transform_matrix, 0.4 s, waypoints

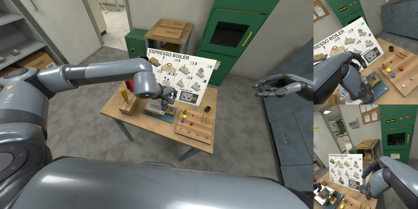R 431 -364 1128, 10 75 -65, 99 -13 0, 8, tips 17 29 123, 25 63 125, 6 44 75, -13 40 66. L 424 -28 1000, -10 -19 -98, -91 40 1, 29, tips 17 -16 109, 27 -79 113, 6 -44 75, -13 -40 67. Base. Head 5 56. Camera 121 7 1435, 56 5 -83, 9 -100 0
right matrix: 0.082 0.991 0.101 0.431 0.643 -0.130 0.755 -0.364 0.762 0.003 -0.648 1.128; gripper: 0.008; thumb: 0.017 0.029 0.123; index: 0.025 0.063 0.125; middle: 0.006 0.044 0.075; ring: -0.013 0.040 0.066
left matrix: -0.393 -0.914 -0.097 0.424 -0.895 0.405 -0.189 -0.028 0.212 0.013 -0.977 1.000; gripper: 0.029; thumb: 0.017 -0.016 0.109; index: 0.027 -0.079 0.113; middle: 0.006 -0.044 0.075; ring: -0.013 -0.040 0.067
base: 0.000 0.000 0.000
head: 0.093 0.977

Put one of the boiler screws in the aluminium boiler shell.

right matrix: 0.083 0.992 0.099 0.431 0.642 -0.129 0.755 -0.364 0.762 0.001 -0.648 1.128; gripper: 0.009
left matrix: -0.565 -0.825 -0.002 0.374 -0.825 0.565 0.010 -0.089 -0.007 0.008 -1.000 0.964; gripper: 0.016; thumb: 0.017 -0.024 0.108; index: 0.026 -0.069 0.109
